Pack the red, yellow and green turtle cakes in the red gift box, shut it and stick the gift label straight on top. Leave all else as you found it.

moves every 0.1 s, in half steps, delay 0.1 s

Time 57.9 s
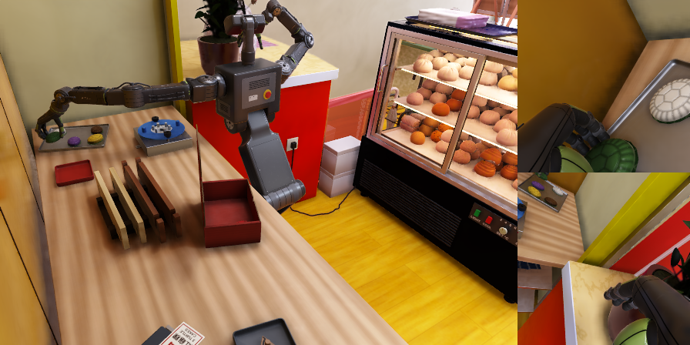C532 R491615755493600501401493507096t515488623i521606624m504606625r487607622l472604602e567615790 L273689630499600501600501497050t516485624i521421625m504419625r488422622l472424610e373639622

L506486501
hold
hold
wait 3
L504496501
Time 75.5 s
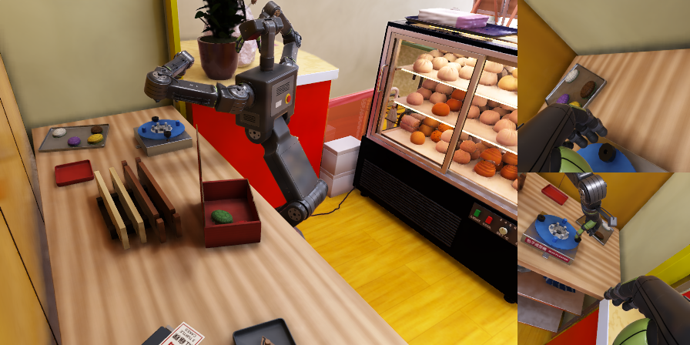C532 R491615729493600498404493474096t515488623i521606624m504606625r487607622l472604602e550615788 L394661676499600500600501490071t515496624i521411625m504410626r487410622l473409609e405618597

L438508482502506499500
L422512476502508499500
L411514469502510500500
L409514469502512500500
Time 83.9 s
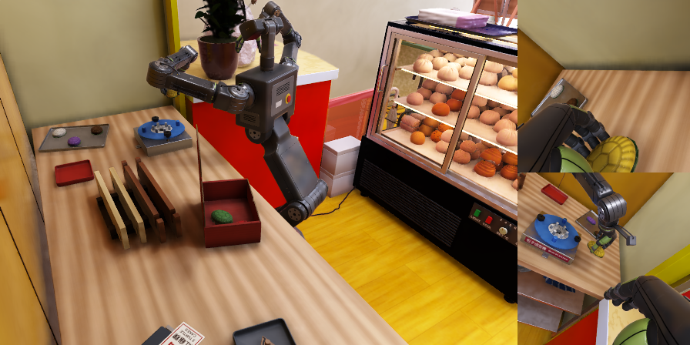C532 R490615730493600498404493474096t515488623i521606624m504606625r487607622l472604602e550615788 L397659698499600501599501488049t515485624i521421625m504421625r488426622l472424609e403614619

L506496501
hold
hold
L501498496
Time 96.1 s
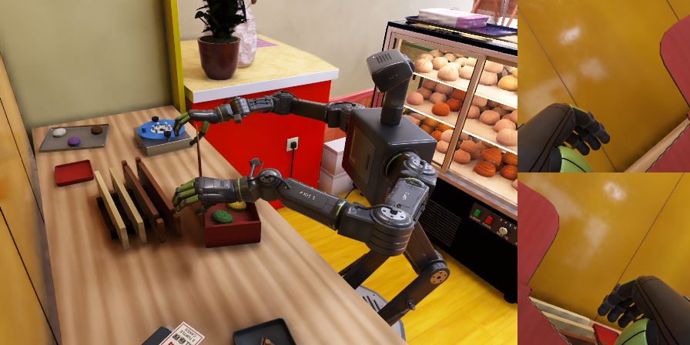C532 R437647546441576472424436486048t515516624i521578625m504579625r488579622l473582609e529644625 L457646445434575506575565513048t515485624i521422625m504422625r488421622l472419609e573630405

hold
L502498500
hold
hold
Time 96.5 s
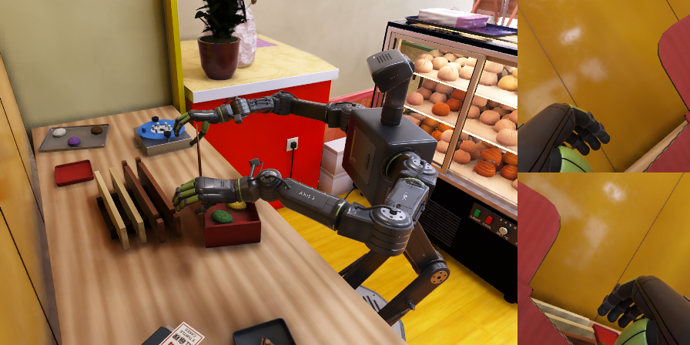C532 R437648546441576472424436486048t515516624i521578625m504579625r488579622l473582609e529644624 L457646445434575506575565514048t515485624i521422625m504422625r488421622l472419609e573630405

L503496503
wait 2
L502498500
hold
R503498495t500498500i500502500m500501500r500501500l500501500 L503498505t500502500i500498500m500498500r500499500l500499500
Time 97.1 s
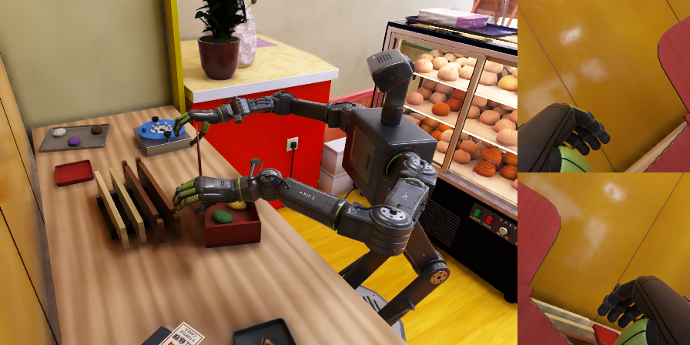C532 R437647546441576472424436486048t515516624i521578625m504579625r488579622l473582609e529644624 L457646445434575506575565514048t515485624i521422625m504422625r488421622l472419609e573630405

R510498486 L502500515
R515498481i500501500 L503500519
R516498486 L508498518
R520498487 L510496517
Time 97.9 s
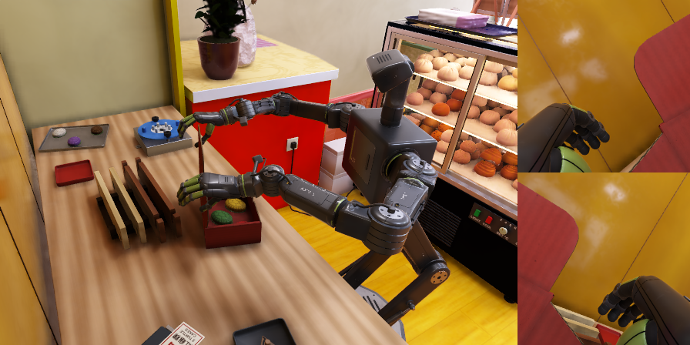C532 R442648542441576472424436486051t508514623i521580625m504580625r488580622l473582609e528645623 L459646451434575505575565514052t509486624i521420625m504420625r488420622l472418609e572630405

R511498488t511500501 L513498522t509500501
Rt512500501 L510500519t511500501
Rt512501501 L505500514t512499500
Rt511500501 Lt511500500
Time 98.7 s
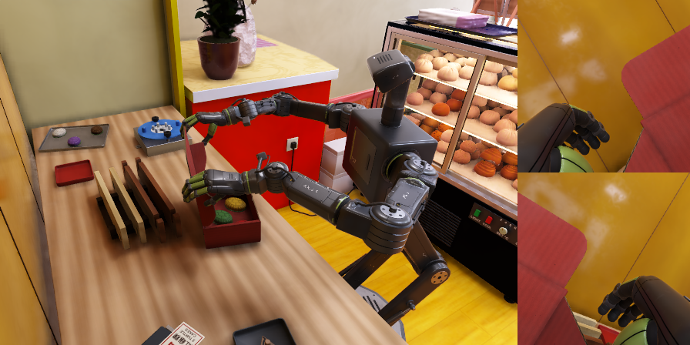C532 R444647540441576472424436485050t518515625i521580625m504580625r488580622l473582609e528645623 L462646454434575506575565513051t518486624i521420625m504420625r488420622l472418609e572630405

Rt503499499 Lt503501500
R507502496t502498499 L504502507t502501500
R518502494t501498499 L514502512
R526502494t501498500 L523502516t501501500
R531502493t501498500 L526502521
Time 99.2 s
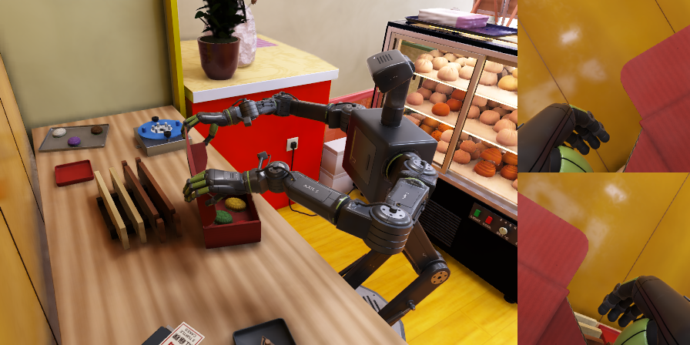C532 R446647540441576472424436486051t518514624i521580625m504580625r488580622l473582609e528645624 L463646454434575506575565514051t517486624i521420625m504420625r488420622l472418609e572630405

R531502491t501498501 L526502521t501501501
R531502491499498498500t500498501e504496507 L526502521502502500500
R526500488495494495500t500499501 L519502521507506498500
R517500484488488491500 L509502523514512495500
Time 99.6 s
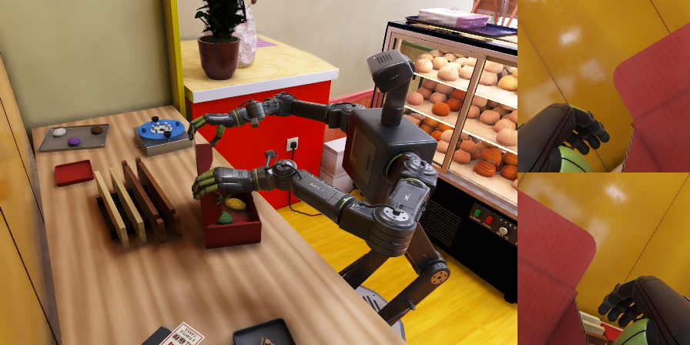C532 R452647538442576471424437485052t516513624i521580625m504580625r488580622l473582609e529645625 L468646458434575507575565513053t516487625i521420625m504420625r488420622l472418609e574630404

R507502479483482485500 L500502525520518493500
R504502476482478483500t501500500 L496502526523522489500t501499500
R504502476482476481500 L494502523524524487500t501499499e500490502
R502502478483476479500 L495502521524524487500e500486502
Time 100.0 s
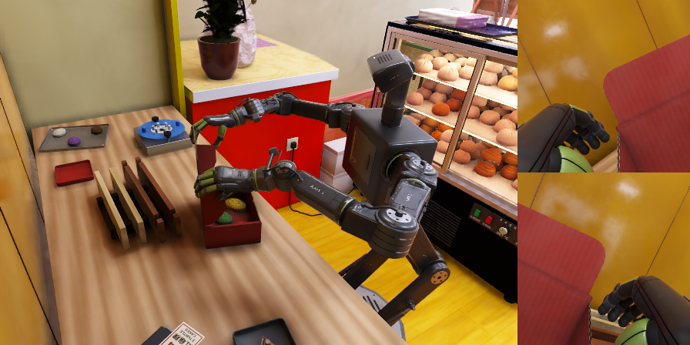C532 R454648533454577456420442482053t515512625i521580625m504580625r488580622l473582609e530645626 L469647464440576525580559512053t516487625i521420625m504420625r488420622l472418609e575631404

R501502480485476480500t501501499 L495502521522524487500e494480507
R504502476485474480500 L496504526522526487500t502499500e491474510
R510504469485474480500t502502500 L498504532520528487500e486472515
R508502475488478482500t503503500 L496500524518522488500t502498500i501501500e482496512
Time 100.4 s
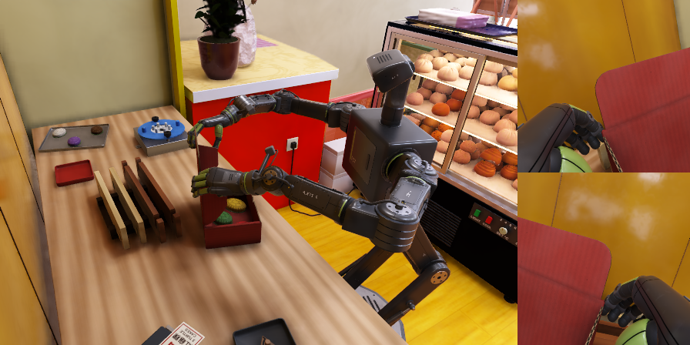C532 R455649528476577440416453473054t514511624i520580625m504580625r488580622l473582609e529643625 L468648469455576548587549505054t515488624i520419625m504420625r488420622l472418609e574626405

R515504481489482487500 L505502522517518492500t502498500e486516505
R525510490489488493500t503503500 L520510518511512497500
R535518499492494498500t504502500 L532518512508506502500t503498500
R542524505493496502500 L540524512505502505500
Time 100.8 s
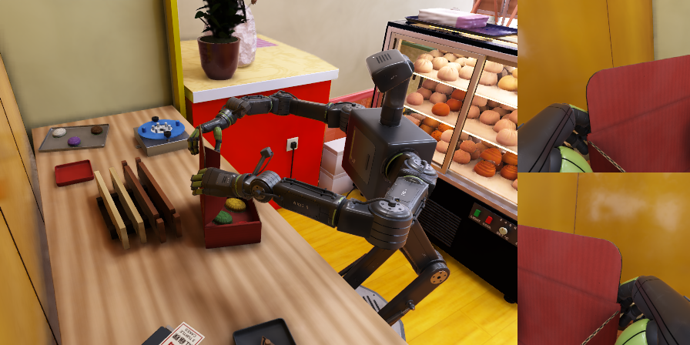C532 R458651524492573432416458465051t514514624i521580625m504580625r488580622l473582609e529645624 L468649474467572561590543498052t514487624i521420625m504420625r488420622l472418609e573627405

R544530505495498505500 L542530513504502507500t503499501
R542538505494498507500 L542538513504502507500
R538546504492498506500t502499501 L540548512504502507500
R536550505494498507500 L537550509504502509500t501501500
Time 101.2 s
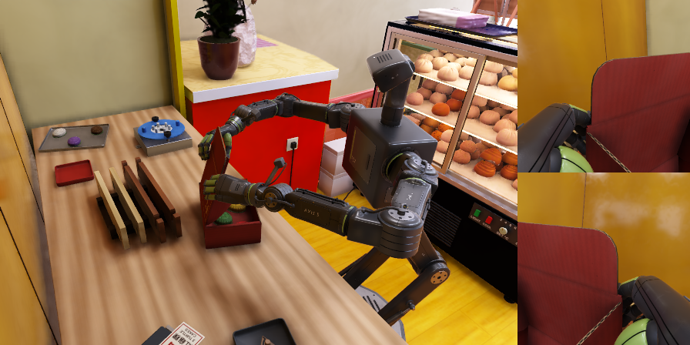C532 R467657525491569428418454466050t516515624i521581625m504580625r488580622l473582609e533649630 L477656476465568564588548498050t516485624i521420625m504420625r488420622l472418609e578631402

R533552506496500509500t501494500i500503500m500504500r500505500l500504500 L533552506501502511500t501506500i500496500m500496500r500495500l501496500
R529554507495500511500t500494500i500504500 L528552503501502513500t500507500i499495500
R523548508499496506500t500494500 L523544500498504508500t500506500i499495500l500497500
R514528510504492499500t500496500m500501500r500501500e503474511 L516526496496506499500t500504500i500499500l500499500
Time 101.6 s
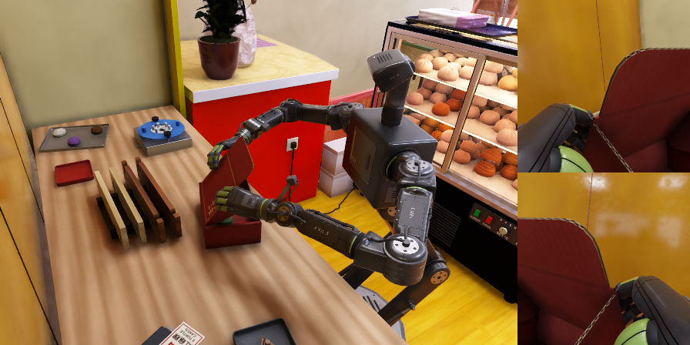C532 R473668526487565425422447467058t517511624i521584625m504584625r488584622l473586609e539657634 L484667478461564566584554497058t516489625i521417625m504417625r488416622l473414609e583648399

R507514512507492496500t500497500e496450509 L511510499495510495500
R502510515510492492500t500499500m500500501l500498500e493448504 L510504494494510490500r500503500l500502500
R502508515513492491500r499500500e494464500 L508504492492510490500t501500500i500499500r500502500l500502500
R504506517513490491500t501500500i500501500m499501500r500501500l500501500e500486502 L509504488490508489500t500501500i500498500m500499500r500499500l500498500
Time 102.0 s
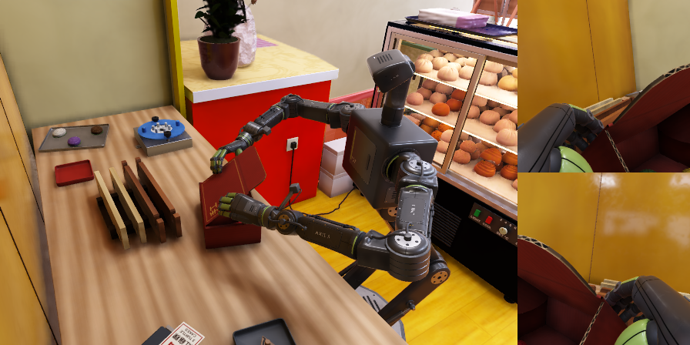C532 R476672528492568428424449460065t515506624i521586625m505587625r488586622l473586609e539650636 L487671477467567566585552490064t515494625i521415625m504415626r488415622l473414609e583639399

R506506516513490491500t500499500i500502500m499501500r500502500l500505500e500502500 L511506488491508487500t500501500i500496500m500497500r500496500l500494499
R506506516515490491500i500503500l500506500 L511506488491508487500t500501500m500497500r500495500l501497500
R509508515517490492500r499500500 L513508491487510486500t501501500m500497500e480422536
R512512511521490491500t501499500r499499500 L516512496482510483500m500499500l500499500e481436534
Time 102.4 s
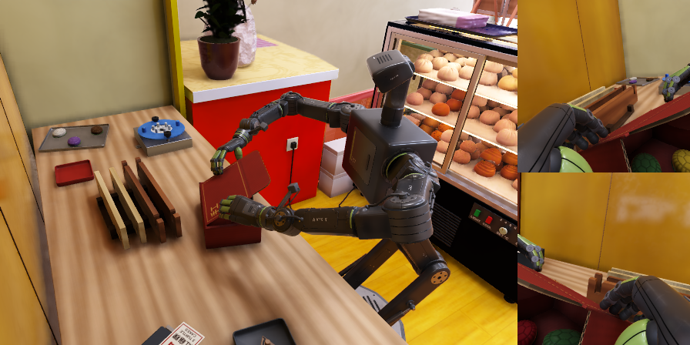C532 R477674531502575434425458450070t514505624i521589625m504591626r488591622l472590609e539649636 L489673474477574564588544481068t515495625i521412625m504412626r488412622l473410609e580618404

R514516510525492492500m500497499 L517514498478508482500l499498499e487458526
R514514510522494493500m499496499 L516514500481506485500e492476516
R513510505518494494500m499495499r500498500 L513510499486506490500e493486511
R510504502511496497500m499494500 L508504500491504494500e494494507
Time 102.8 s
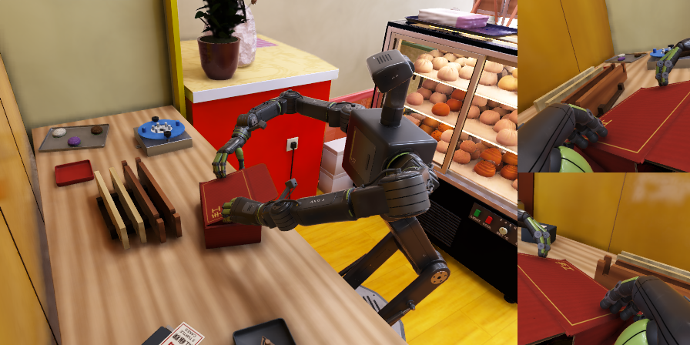C532 R479677534510584447426470440071t515505624i521589625m504592625r487591622l473589609e538646635 L492676473490584554591530470070t515495625i521411625m504409626r488410622l473411609e578609409

Lm499502500e495498503
Rm500494500 Lm499502499
Rm500494500
R500500500t500505500i500494500m500493500r500495500l500497500 L500498498t500496500i500505500m500505500r500504500l500501500
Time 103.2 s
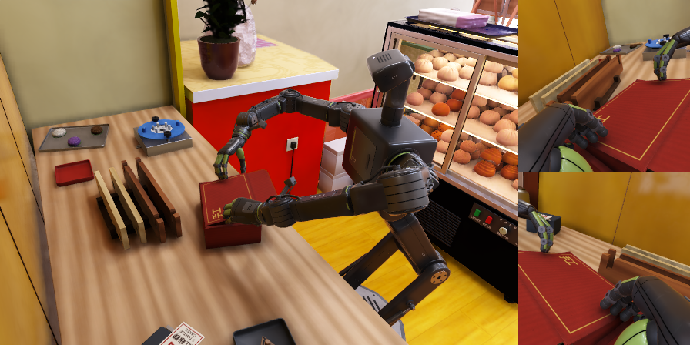C532 R480677534512586451427474437070t515504624i521589625m504590625r487589622l473589609e537645635 L493677473493586550591526467069t515495625i521411625m504411625r488410622l473412610e577608409

R492490500498500500500m500488500l500496500 L493488494503498503500t500490500r500510500l500502500
R482480499494500500500t500505500i500494500m500489500r500495500l499498500 L485476488507496506500t500496500i500505500m500505500l499501499
R473470501489502501500t500504500i500495500m500495500r500495500l499501499 L480468481508496508500t500496500i500505500m500505500r500505500l499498499
R469466507489502503500t500504500i500496500m500498500r500495500l499503498 L480464474508496508500t500497500i500505500m500505500r500502500l499497498
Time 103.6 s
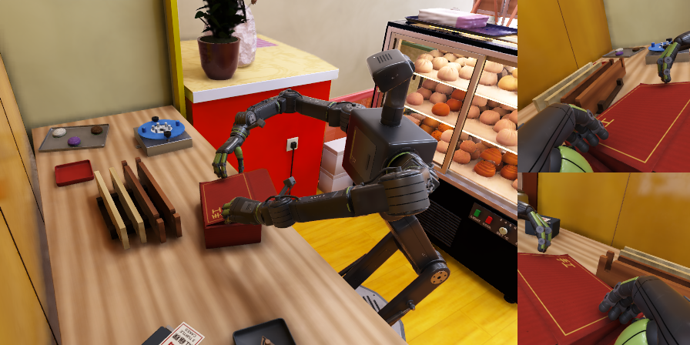C532 R478676534512585449427473437058t515509624i521583625m504581625r487585622l474583611e536645634 L491675471491585552591529469058t515489625i521416625m504415625r488418622l474417611e578609409

R475466525493500502500t500504500m500500501l499503498 L490466460t500491499i500504500m500502500l499501498
R485470544498500501500t500507500i500496500m500497500l499500498 L503474449502498500500t501482497i500508499m500503499l499500499e524506486
R512466549506504500500t501517498i499491499m500495499 L495482455500496498500t500493500i500500501m500497500r500495500l499497499e513510489
R545460540517508498500t499500500i499500500m500500499l499500499 L479490470501494496500t499515503i500489502m500486501r500485500l499486496e489506503
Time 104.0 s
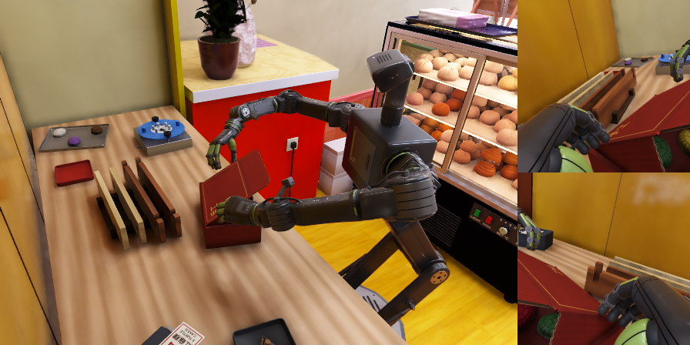C532 R472669539510583445427469439050t515514624i521579625m504579626r487580622l473583611e537646635 L488668463487582555590533473044t516480624i521422625m504420625r488420622l473419610e582610406

R568448532523510498500t500496500i500503500m500502500l500500499 L468502488500494492500t499532502i500476501m500477501r500478500l500484495e470506513
R577442528526510494500 L464514497501492490500t500530499i500477499m500480500r500482499l500484494e463510515
R579434520526508494500 L463518501500490492500i500485497r500489499
R581434512524508494500 L464520503502490492500
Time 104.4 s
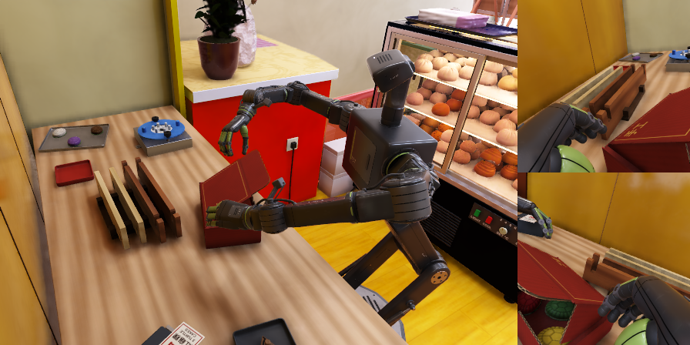C532 R485659547509590457422480441048t515516624i521579625m504579625r487580622l473581609e545637642 L482669459489583555593528477088t515504625i521401626m504399626r488399622l472401605e577611407

R584434501525510492500t500499500 L467524506502492492500
R583432488527512490500 L471528509502492490500
R572442459528514488500 L475530510503492488500i500497499
R561452431526516488500e441422423 L479532509503492488500
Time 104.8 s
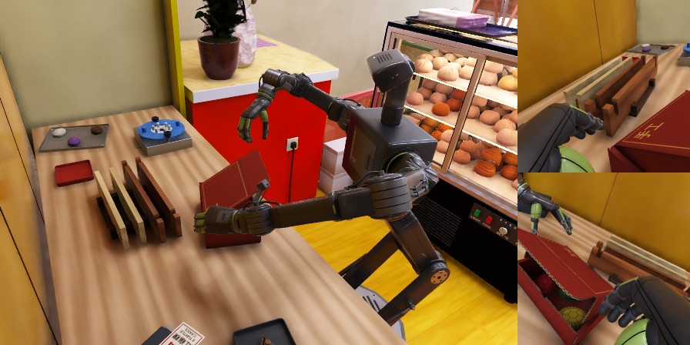C532 R503645548511596474417495445050t515515624i521579625m504579625r487580622l473581609e545628641 L474674461491582556596522484096t515510624i521399626m504396625r488395622l472398604e569613412

R544470408522516487500e438420404 L485526509501496488500
R532484397519516488500e441428390 L492516508502498486500
R527496395517516490500e450438382 L500510515501498488500
R526502397515518491500 L509512521500498492500
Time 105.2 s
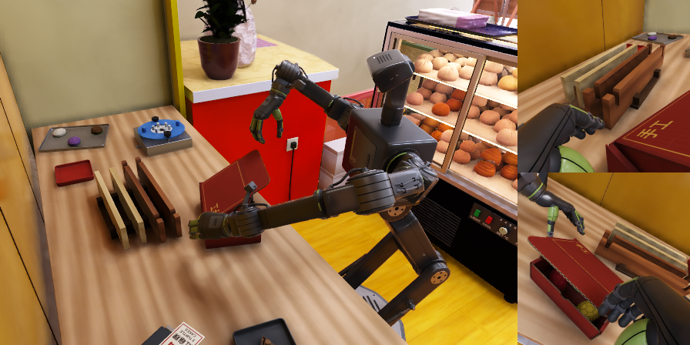C532 R513639531518598488411511456050t515514624i521579625m504579625r487580622l473581609e532612621 L470680463498582557598512487096t515510624i521398625m504396625r488395622l472398604e563614418

R530506398512518493500 L510506517
R533508401510516492500
R534508406511516490500 L502498500
R533510411511516490500e502474387
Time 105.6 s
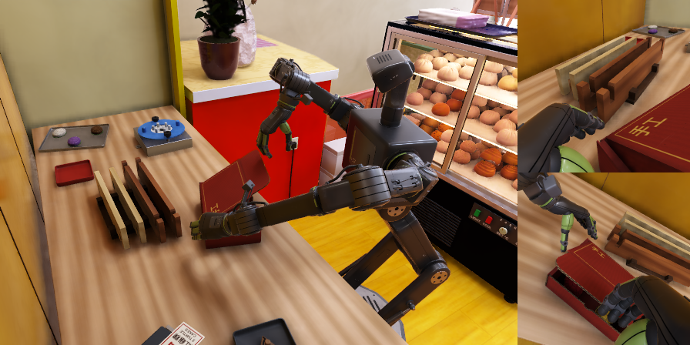C532 R519640509523597496407521469050t515514624i521579625m504579625r487580622l473581609e526602595 L471682466500582557599508488096t515510624i521398625m504396625r488395622l472398604e561613419

R528508431508514494500
R522504454505510495500
R513500481
hold
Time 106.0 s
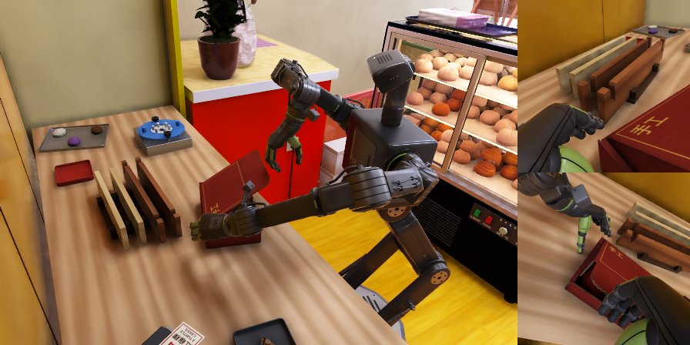C532 R525642493529596500406529481050t515514624i521579625m504579625r487580622l473581609e527597575 L471682465500582557599508488096t515510624i521398625m504396625r488395622l472398604e561613419

R503498505498500500500
hold
hold
R502498500
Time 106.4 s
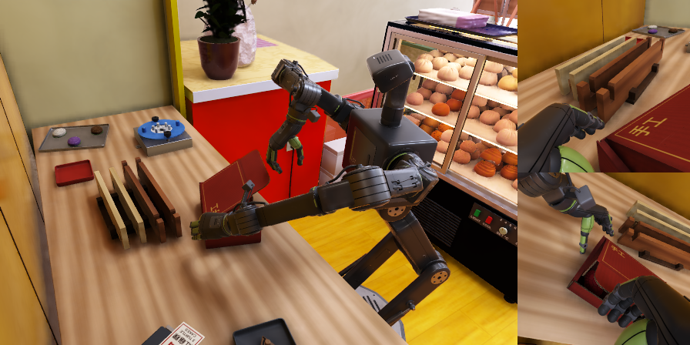C532 R525642492530596500406529481050t515514624i521579625m504579625r487580622l473581609e527598574 L471682466500582557599508488096t515510624i521398625m504396625r488395622l472398604e561613419

R504502501500500502500 L505502503
R511514505498500508500 L510512509
R517524506497500512500 L513520514
R517530504497500514500 L515522514
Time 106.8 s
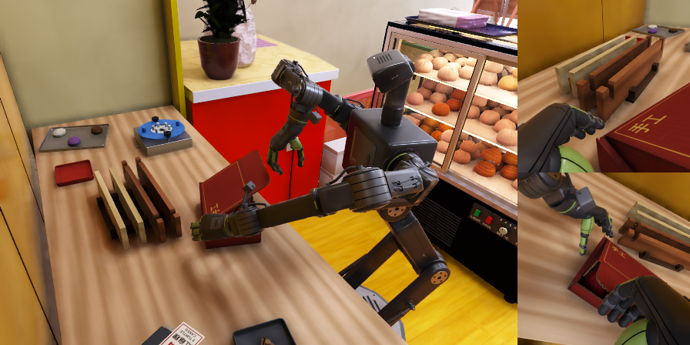C532 R526644492527596499405527481050t515514624i521579625m504579625r487580622l473581609e527598574 L472684466500582557599508488096t515510624i521398625m504396625r488395622l472398604e561614419

R510528501495500511500 L514518512
R494520499
R482512499499500504500 L505506505500502498500
R479512501499500504500
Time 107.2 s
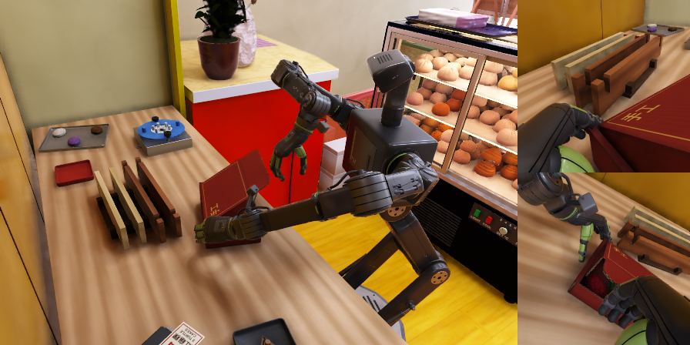C532 R527650491520598497404519481050t515514624i521579625m504579625r487580622l473581609e526598574 L474687467499582557599509489096t515510624i521394624m504396625r488395622l472398604e562615418

R487520501498500508500 L505504505
R501530502497500512500 Li499502501
R505544503498500516500m500506501
R503554503497500518500m500508501e499504487 Li500504501
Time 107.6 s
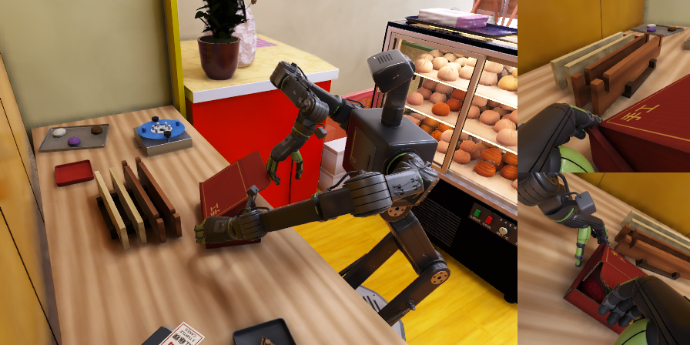C532 R525654491514599495403513480047t515514624i521579625m504574625r487580622l473581609e526600574 L474687467499582558599509488096t515510624i521394624m504396625r488395622l472398604e562616418

R500560502495500519500m500510501 Li501506502
R494562500495500519500m500511501 Li501509503
R487560501496500517500m500513501r500501500 Li502512505
R482558499496500517500m501514501 Li502515506m501502500
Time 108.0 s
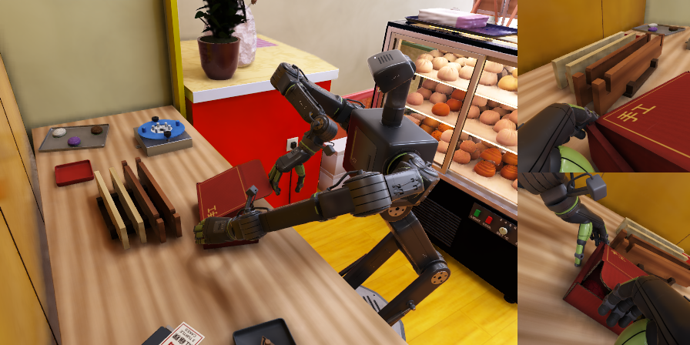C532 R525666491498600493402496481046t515514624i521579625m504572624r487579622l473581609e526601571 L473687467499582558599509489096t515510624i520387621m503394625r488395622l472398604e561616418

R476556496496498517500m501516501 Li502518507
R474552496496498516500m501517501e491524477 Li502521507m502504500
R474544496497498514500m501511500e495520480 Li502519506m501502500
R472538497498498514500m501506500 Li502517505m500500501
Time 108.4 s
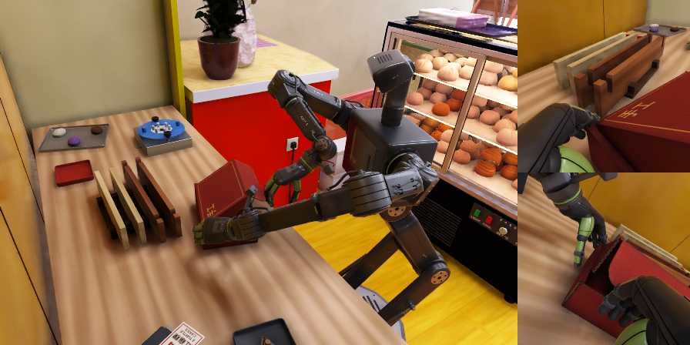C532 R520677490483598489403482481052t515514624i521579625m504584625r487580622l473581609e524605565 L473687467499582558599509490096t515510624i520392623m504396625r488395622l472398604e562616418

R480524499497500512500m501502500 Li501515504m499499500
R501496502m501499500
R523474508498498500500m501498500 Li500509502
R536460511498498500500m500496500 Li500507502
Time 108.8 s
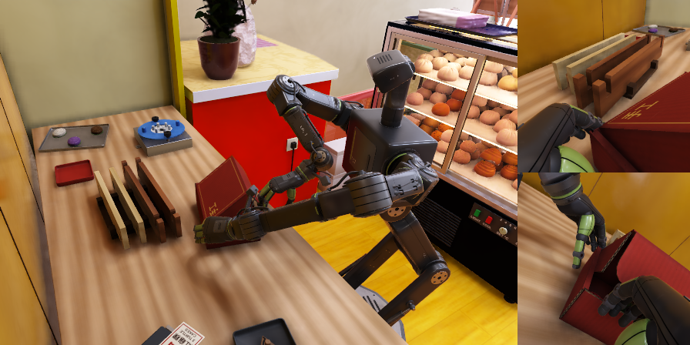C532 R517682489475596488405473482054t515514624i521579625m504587626r487580622l473581609e523608562 L473687467499582558599509489096t515510624i522401626m504396625r488395622l472398604e562615417

R542456513498498500500m500496500 Li499505501
R542454513498500500500m500496500 Li499504501
R536450511499500498500m500497500e516466510 Li499500500
R527440509499498498500m500497500 Li500497499
